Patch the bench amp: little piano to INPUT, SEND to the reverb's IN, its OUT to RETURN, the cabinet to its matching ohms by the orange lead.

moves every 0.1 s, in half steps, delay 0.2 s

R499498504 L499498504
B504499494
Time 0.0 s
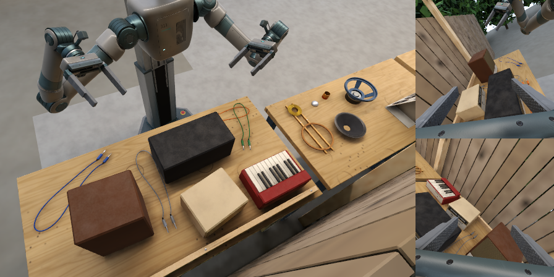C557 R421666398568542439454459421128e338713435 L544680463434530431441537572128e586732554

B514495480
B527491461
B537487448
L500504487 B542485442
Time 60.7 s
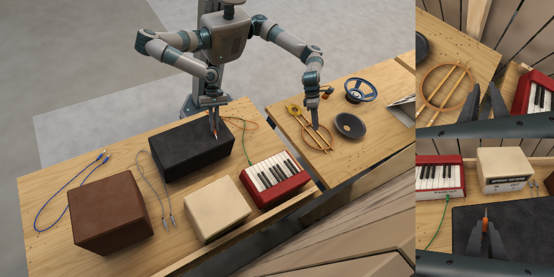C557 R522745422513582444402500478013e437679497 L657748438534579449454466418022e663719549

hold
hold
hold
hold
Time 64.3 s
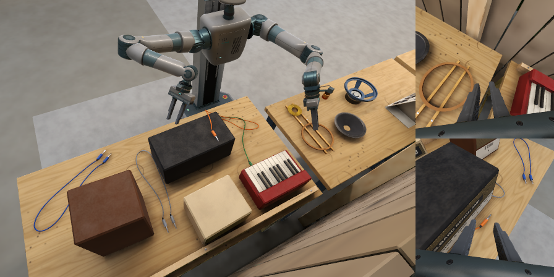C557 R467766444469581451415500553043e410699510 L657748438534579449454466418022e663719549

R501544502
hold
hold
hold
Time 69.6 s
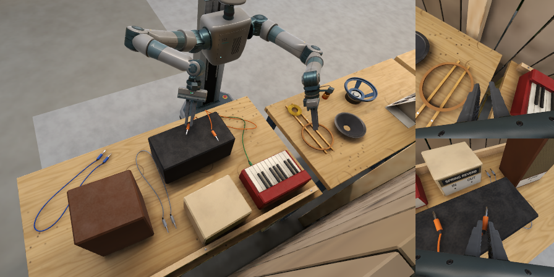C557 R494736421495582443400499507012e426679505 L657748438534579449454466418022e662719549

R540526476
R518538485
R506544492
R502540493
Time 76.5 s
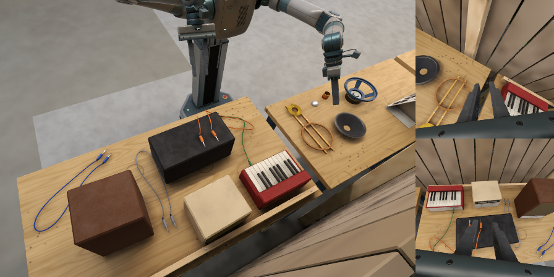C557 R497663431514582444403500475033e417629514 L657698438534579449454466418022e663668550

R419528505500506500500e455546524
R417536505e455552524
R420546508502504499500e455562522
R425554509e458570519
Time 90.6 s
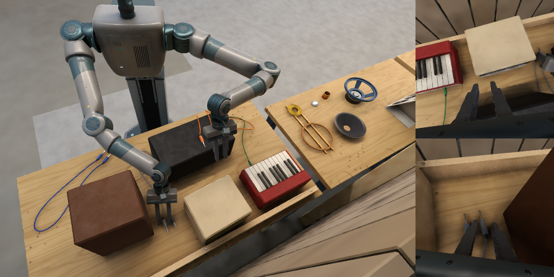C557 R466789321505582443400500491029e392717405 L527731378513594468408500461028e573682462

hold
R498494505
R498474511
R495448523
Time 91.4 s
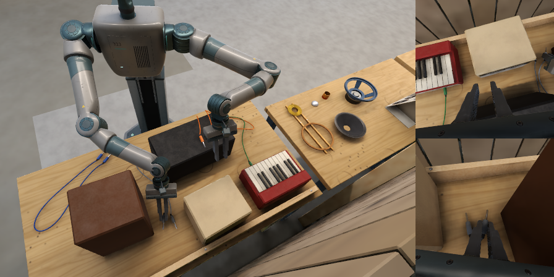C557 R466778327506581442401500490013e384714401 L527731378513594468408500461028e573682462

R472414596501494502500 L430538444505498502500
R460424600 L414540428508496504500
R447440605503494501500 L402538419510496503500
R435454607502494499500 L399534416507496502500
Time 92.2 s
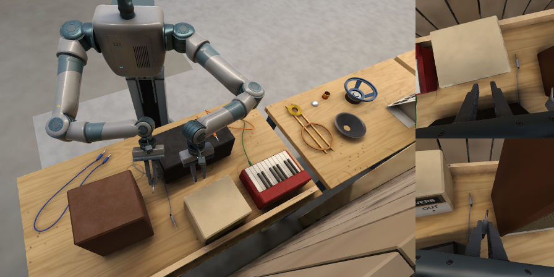C557 R449756361511581442401501483013e358712397 L499743354511597477409500458028e549689431

R409510599503492501500 L401522416506496504500
R407518598503492501500 L405542421506496504500
R407524593503490501500 L424572437
R412526587503492501500 L445600456503498501500
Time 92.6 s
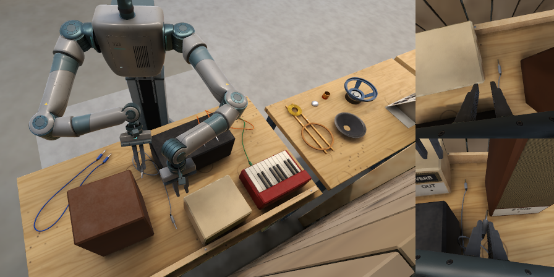C557 R434757378513581443402501478013e343711398 L482747339509598482411500455028e529689417

R426524574501492502500 L467620471
R444518557501494502500 L480622479
R466512537e466504512 L487608487498500501500
L491584492
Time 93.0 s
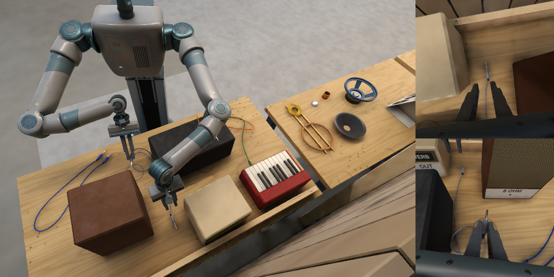C557 R420761391516581444404500473013e330715402 L474766332509598485411501454028e517698413

L495548498
hold
hold
hold
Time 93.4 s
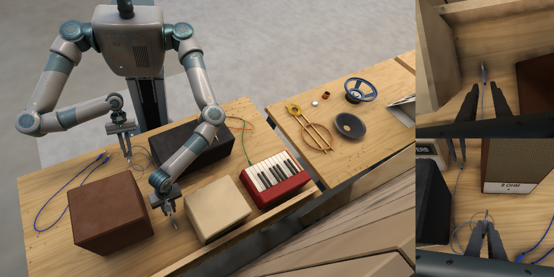C557 R418762393516582444404500473013e328715403 L473777331508598484411500454028e514704413

L501498502
hold
hold
hold
hold
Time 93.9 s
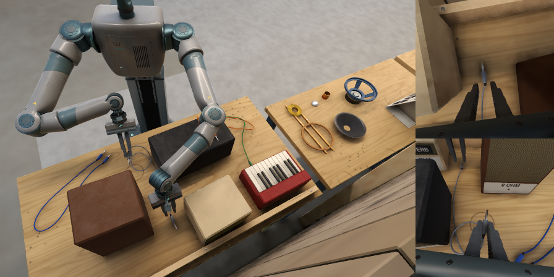C557 R418762393516582444404500473013e328715403 L473777330508598484411500454028e514704413

R501500502 L501498504
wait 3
R501498502 L504512494
L509526484503498501500
L512542479
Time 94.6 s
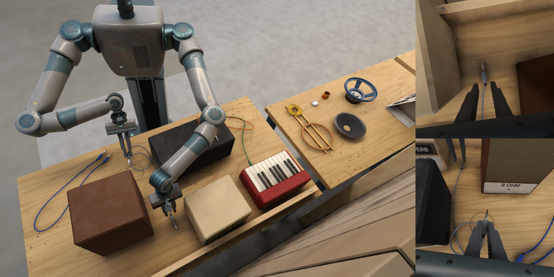C557 R418762393516582444404500473013e328715403 L473778330508598484411500454028e514704413

L510546480
L507544485
L507538489
L504526494
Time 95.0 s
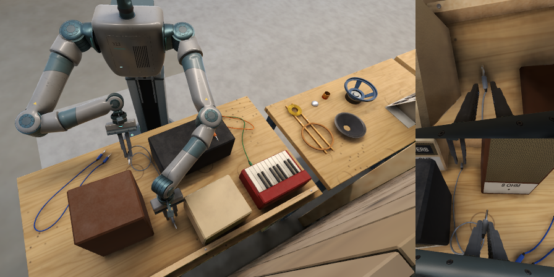C557 R418762392516582444404500473013e329715403 L475785327508599486411500454028e509707412

L502516499
hold
hold
hold
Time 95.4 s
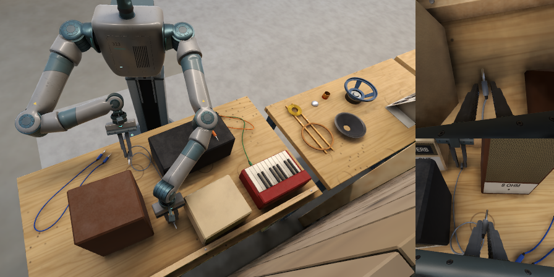C557 R418762392516582444404500473013e329715403 L476790325508599485411500454028e507709412

L501498502500500500472
hold
hold
hold
hold
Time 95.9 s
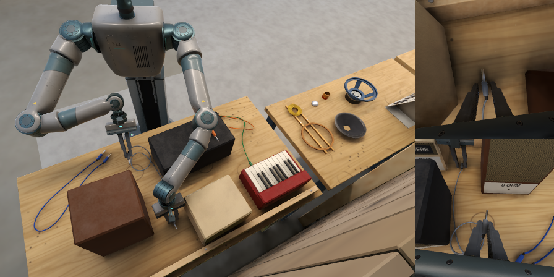C557 R418762392516582444404500473013e329715403 L476790325508599485411500454028e507709412

hold
L499490504
L499478504
L501464502
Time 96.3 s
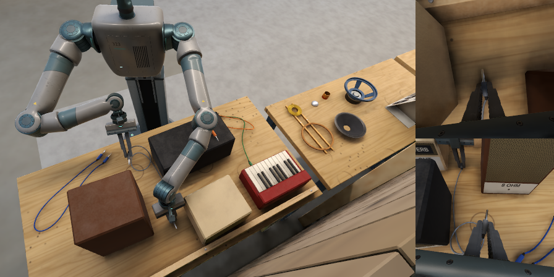C557 R418762392516582444404500473013e329715403 L476790325508599485411500454012e507709412

L501456502
L501460502
hold
L499488504
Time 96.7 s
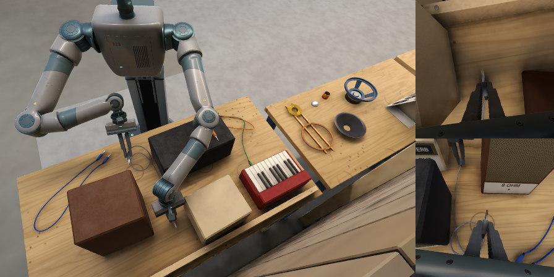C557 R418762392516582444404500473013e329715403 L476784325508599485411500454012e509706411

hold
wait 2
R501512523503502501500e510488492 L496488512495500498500
R503530546505504502500e523490488 L491478524488498496500
R506550574507506502500e543488483 L488464540482498491500
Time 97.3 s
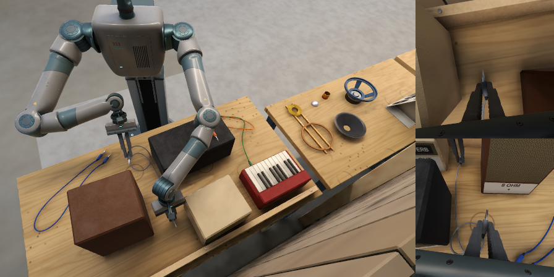C557 R418763393515582445404500473013e329715402 L476782326508598485411500454012e510705412

R508560592510508503500e560486477 L486456551479496488500
R515560605510504503500e582478474 L482448559476496487500
R524556608508496504500e603472473 L480446564474496486500
R541544608503484501500e622468475 L480446564474496486500
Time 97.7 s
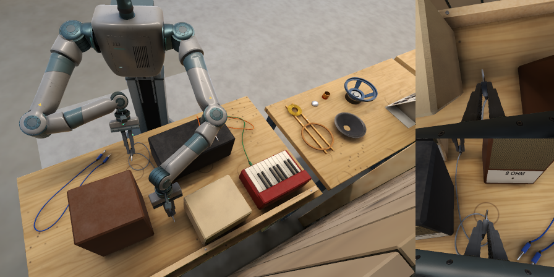C557 R420771405513584447403500477013e339712399 L473777332514596474412500452012e520704415

R555530604498476501500e627488488 L480444564474496486500
R569518590496470499500e616506500 L480448560476496487500
R578514575495470498500e601518510 L481452555478498486500
R578508554494472496500 L485462543483498489500
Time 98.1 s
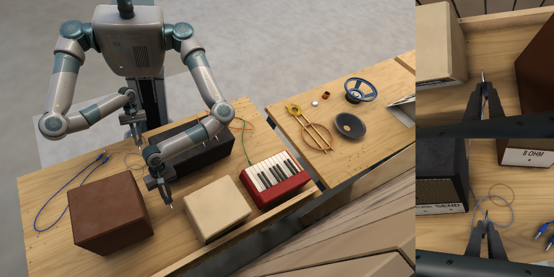C557 R427779423517584449405500467013e362711397 L470767343523588459413499450012e526702418

R567506536494476496500 L488470534487498492500
R543502519 L492482520492498494500
R520500508
L497496503
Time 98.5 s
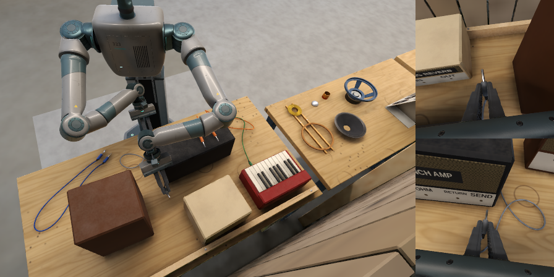C557 R440781432527582450412500453013e374713399 L468761350528582451414499449012e526701417

hold
hold
R499498503
hold
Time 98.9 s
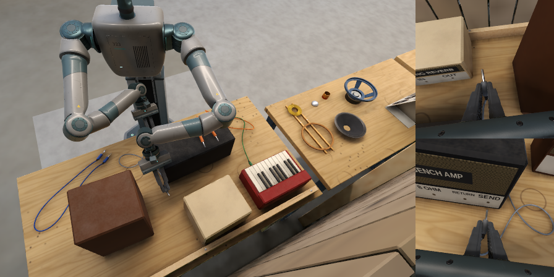C557 R441781433528582450413500451013e375713399 L467760351529581450414500449012e526701417

L501504502503500503500
L503512501511500507500
L508526497520500510500
L511538496529500516500
L515546495534500520500
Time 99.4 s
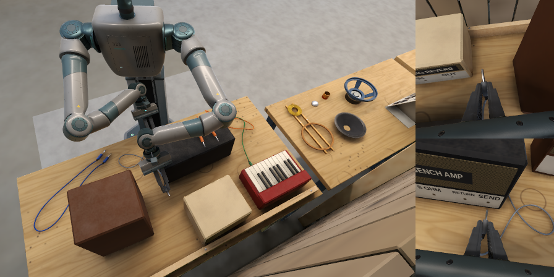C557 R441781433528582450413500451013e375713399 L468763350527585455414500449012e526702418

L515550495536502524500
L520546497535502522500
L527542505532502521500
L539530514524500515500
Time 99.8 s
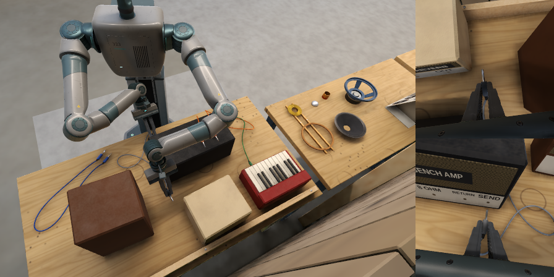C557 R442781433528582450413500451013e375713399 L471772349515595474414500450012e528704419

L549516525
L558506533
L559500537
L559498537
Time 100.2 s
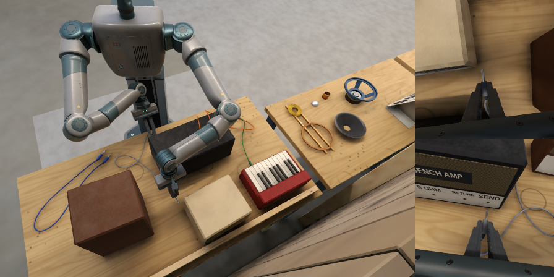C557 R441781433528582450413500451013e375713399 L479776352508598484414499449012e534705423

L559498535
L559498535
L557498536502500499500
L557496537
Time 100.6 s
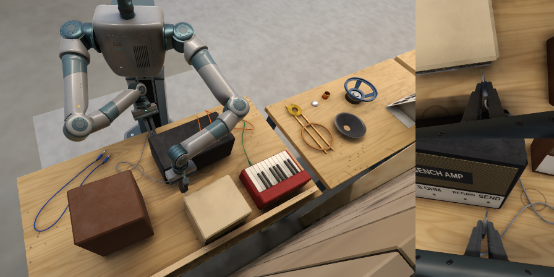C557 R442781433528582450413500451013e375713399 L490776358509598484414499449012e543705430

L557498537
L557498537
L559498537
L559498535
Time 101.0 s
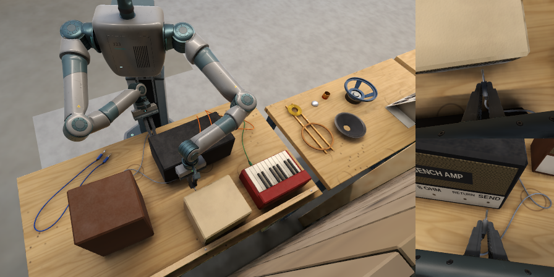C557 R442781433528582450413500451013e375713399 L500776365509598485414500449012e552704438

L557500536e540488541
L551506531
L545516527
R502498493498498501500 L536524519
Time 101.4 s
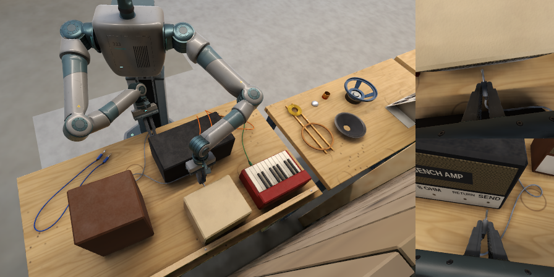C557 R442781433528582450413500451013e374713399 L510777370509598485414500449012e559703446

R507498478498494501500 L532528512
R511498471498492501500 L525522504
R511498475 L518512498
R507498483e489480491 L510504492
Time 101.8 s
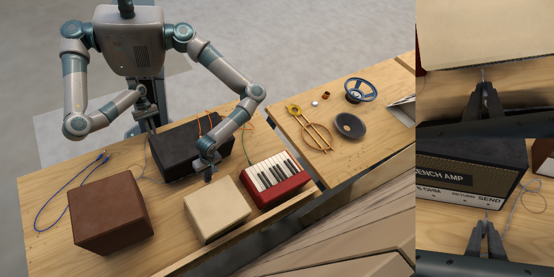C557 R443781430529582450414499449013e373711398 L517781373509599485414500449012e562704450

R506498487e494484494 L508498491
R505496490e494486494 L504496492
Re495494498
R500498500
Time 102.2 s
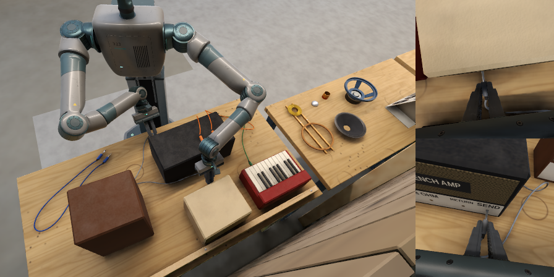C557 R444780427529582450415499448013e372708397 L519782371509599485414500449012e562704450

hold
R499498503499500498500
hold
hold
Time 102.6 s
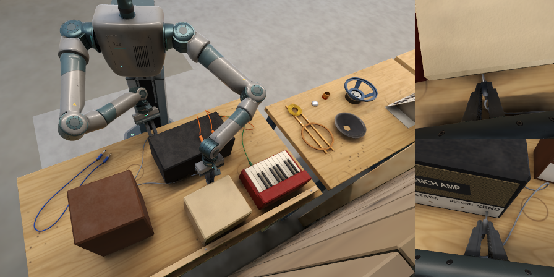C557 R445780426529582450414499448013e372708397 L519782371509598485414500449012e562704450

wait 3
L496498501
hold
hold
R502498495 L501496496
R506498487 L504496488
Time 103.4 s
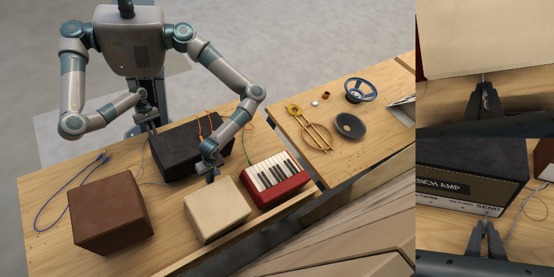C557 R445780426530581450414499448013e372708397 L519782371509598485414500449012e562704450

R511498482 L508496480
R512498479 L510498480
R515498476 L512498475
R514498474e496482495 L512498475
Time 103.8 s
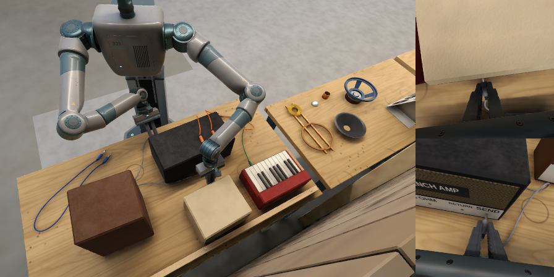C557 R446780424529582450414499448013e371707396 L520782369509599486414500449012e561704448

R516498471 L514498472
R518498466 L517498469
R517498471
hold
